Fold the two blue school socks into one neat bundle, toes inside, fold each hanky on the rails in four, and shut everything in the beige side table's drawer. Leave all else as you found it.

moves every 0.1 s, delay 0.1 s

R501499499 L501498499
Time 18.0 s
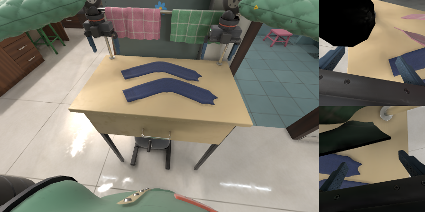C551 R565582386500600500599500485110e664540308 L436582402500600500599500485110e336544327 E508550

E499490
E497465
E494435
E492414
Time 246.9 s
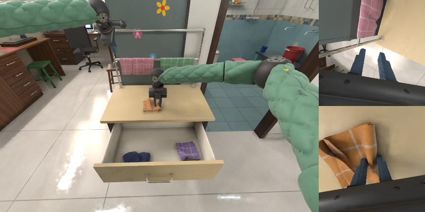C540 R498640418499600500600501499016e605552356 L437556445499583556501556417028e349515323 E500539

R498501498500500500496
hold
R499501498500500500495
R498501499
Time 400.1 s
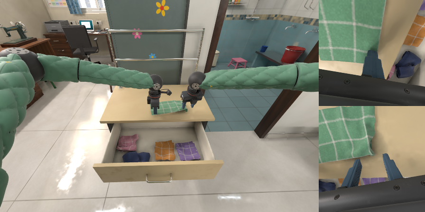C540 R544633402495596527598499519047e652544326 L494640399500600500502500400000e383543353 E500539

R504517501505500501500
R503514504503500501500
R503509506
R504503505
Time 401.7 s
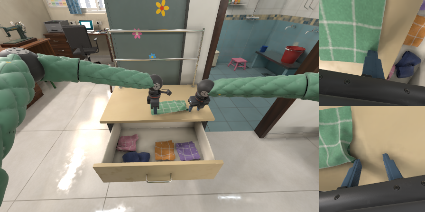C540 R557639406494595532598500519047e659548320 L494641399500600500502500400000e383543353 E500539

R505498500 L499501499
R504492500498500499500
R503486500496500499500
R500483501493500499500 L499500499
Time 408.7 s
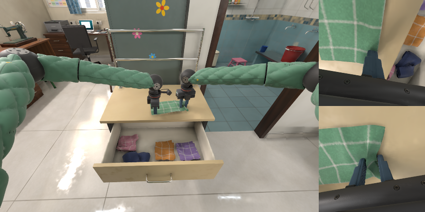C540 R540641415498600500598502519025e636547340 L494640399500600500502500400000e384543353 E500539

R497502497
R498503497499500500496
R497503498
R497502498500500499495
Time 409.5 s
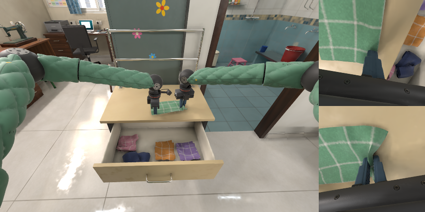C540 R538640415498600500598502519010e635548340 L494640399500600500502500400000e384544353 E500539

R497502498
R497504498500500499500
R497503498 L499501499
R497503498
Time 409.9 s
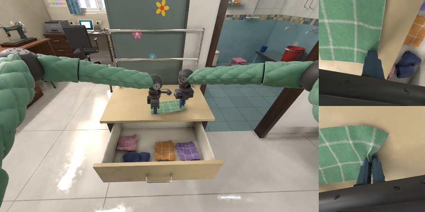C540 R538640415499600500598501519005e634547341 L494640399500600500502500400000e383544353 E500539

R497502498500500500490 L499500499
hold
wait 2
R501504498
hold
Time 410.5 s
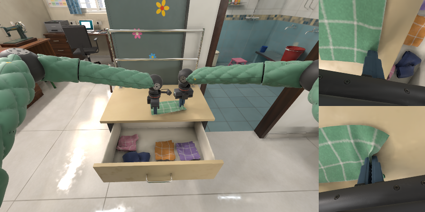C540 R537639415498600500598502519003e634547341 L494640400500600500502500400000e384544353 E500539

R500504499
hold
hold
R500501498
R498497498500500499500
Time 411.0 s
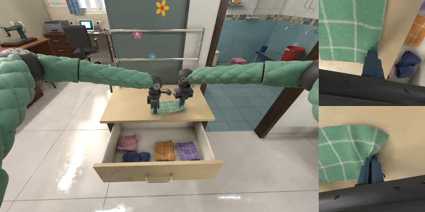C540 R537639415498600500598502519003e634547341 L494640400500600500502500400000e384544353 E500539

R497493498500500498500
R496488498500500498500
R495484498500500498500
R494483498
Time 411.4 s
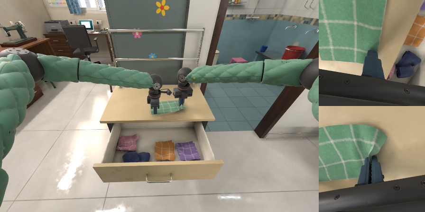C540 R536636414500600500598500519002e633544341 L494640399500600500502500400000e383543353 E500539

R494485498500500499500
R496488498500500499500
R497492498
R498496498500500499500
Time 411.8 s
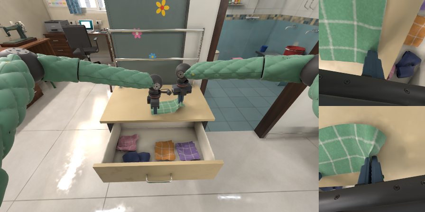C540 R534631414502600500598498519002e632542341 L494640399500600500502500400000e383543353 E500539

R499498499
hold
hold
hold
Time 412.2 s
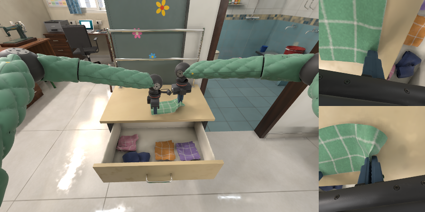C540 R534631414503600500598497519002e632542342 L494640399500600500502500400000e383543353 E500539

L499496499500501500510
R499498499 L497491499500501500509
R498497499 L496483499e499494499
R498496498500500499500 L494476499500500500504
R497495498 L491473500
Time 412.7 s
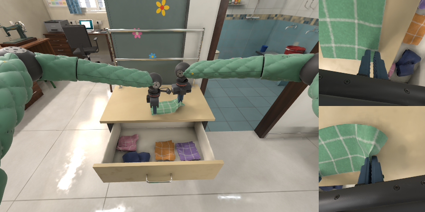C540 R534630413503600500598497519002e631541341 L493636399500600500501500400008e382540351 E500539

R496495499500500499500 L487475499501500500511
R495495499501500499500 L482476498502500500500
R495495499501500498500 L477478498502500500506e483492490
R495495499 L473479497503500500500e479491487
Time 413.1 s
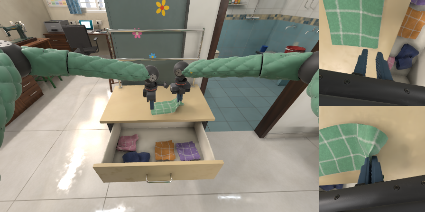C540 R532629413504600501598496519002e630540342 L487626399500600502502502400025e375535347 E500539

R494495499500500499500 L470480496503500500506e478494486
R494495498500500499500 L468481496502500500500e475496484
R493494499500500498500 L467482496502500500506e475497483
R494495499 L467484495503500500500e477497483
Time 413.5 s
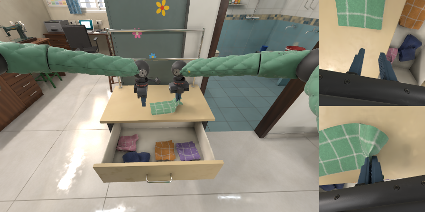C540 R530627413506600501598494518002e628539344 L475619398500600505502505400037e363531339 E500539

R494496499500500499500 L466483495503500500506
R495494499501500498500 L468482495502500500500
R494495499 L470483495502500501505
R494495499501500498500 L470483495503500501500
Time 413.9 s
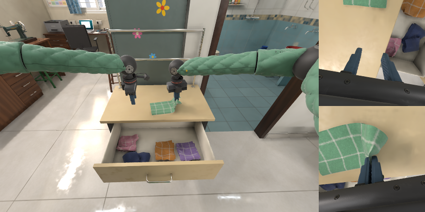C540 R528626414509600501598491518002e625538345 L461612397501600509501509400048e351529330 E500539

R495495499501500497500 L471483495503500500505e480498481
R495494499501500496500 L471483496503500500500e483496482
R495494498500500497500 L471483495503500500506
R495495498500500497500 L471484495
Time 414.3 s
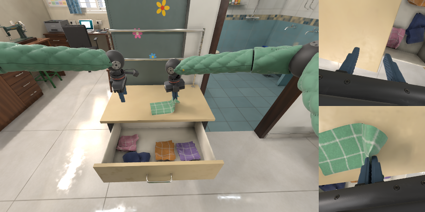C540 R525624414513599502597487518002e622536347 L448606395500599514501514401059e342527320 E500539

R495496499501500497500 L471483495502500501505
R495496499501500497500 L471483495503500501500
R495495498501501497500e484497507 L470484494503500501505
R495495498501501497500 L470485494503500500500
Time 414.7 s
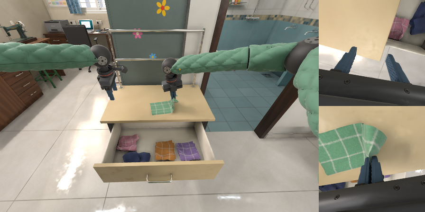C540 R523623413517598503597483518002e618534349 L436599394500598517501517402069e333528309 E500539

R494494498501500497500 L471485494503500500505e485501479
R495495498500500497500 L471485494503500500500
R495495499500500497500 L473485495502500500504
R495496499501500497500 L474487495502499500500
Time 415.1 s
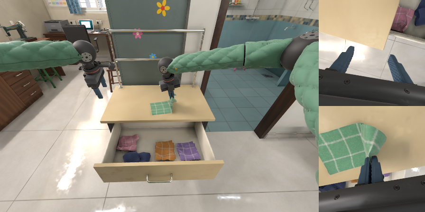C540 R520621413522598503596478517002e614532350 L423594392500598521501521402078e325529298 E500539

R496496498 L478490496502499501500
R498497498500500498500 L483492496502500501500
R499497498 L489493497
R499498499
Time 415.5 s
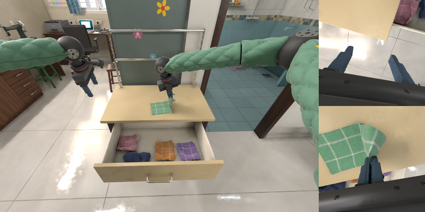C540 R519620413525597503595475517002e612530351 L415590391500597524501524403078e321531292 E500539

L500498499500500500503
hold
L501498499
hold
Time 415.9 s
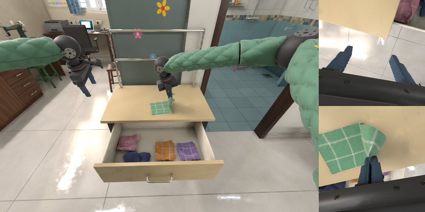C540 R518620413525597503595475517002e611530351 L414590390500597524502524403081e321531291 E500539

hold
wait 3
R503499499 L503498498
hold
hold
